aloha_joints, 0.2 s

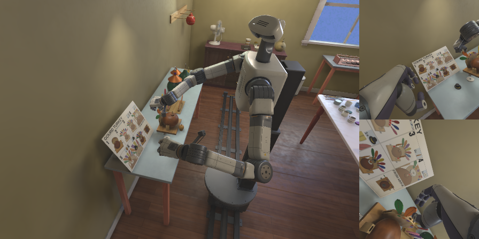R joints 66 -1 -82 66 16 -99 55, 636 -16 920, 1 -56 -83, 100 -5 5, 23, tips 15 28 124, 24 65 125, 6 66 125, -10 41 62, -22 40 55. L joints -6 46 35 104 89 -74 -20, 470 441 1026, 22 -41 -88, -91 25 -34, 13, tips 17 -27 106, 18 -66 108, 7 -44 74, -10 -41 66, -21 -39 60. Torso joints 742. Base. Camera 349 1047 1708, 9 -77 -63, -99 -15 4
[-0.104, 0.811, 0.605, 1.817, 1.557, -1.292, -0.348, 0.13, 0.017, -0.027, 0.106, 0.018, -0.066, 0.108, 0.007, -0.044, 0.074, -0.010, -0.041, 0.066, -0.021, -0.039, 0.060, 1.156, -0.018, -1.438, 1.151, 0.273, -1.729, 0.964, 0.24, 0.015, 0.028, 0.124, 0.024, 0.065, 0.125, 0.006, 0.066, 0.125, -0.010, 0.041, 0.062, -0.022, 0.040, 0.055, 0.742, 0.000, 0.000, 0.000]

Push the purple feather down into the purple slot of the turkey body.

[-0.105, 0.810, 0.603, 1.824, 1.552, -1.289, -0.343, 0.13, 0.017, -0.027, 0.106, 0.018, -0.066, 0.108, 0.007, -0.044, 0.074, -0.010, -0.041, 0.066, -0.022, -0.039, 0.059, 1.163, 0.125, -1.373, 1.331, 0.326, -1.731, 0.977, 0.23, 0.015, 0.028, 0.124, 0.024, 0.065, 0.125, 0.006, 0.066, 0.125, -0.010, 0.041, 0.064, -0.021, 0.040, 0.057, 0.743, 0.000, 0.000, 0.000]
